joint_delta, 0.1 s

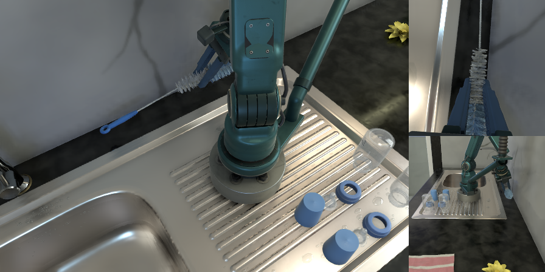R joints 50 15 125 45 43 22, 206 -117 67, 43 24 -87, 88 -33 34, 18. Camera -150 290 546, 40 -46 -79, -79 -61 -5

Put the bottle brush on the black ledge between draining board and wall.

R498499501500496502482
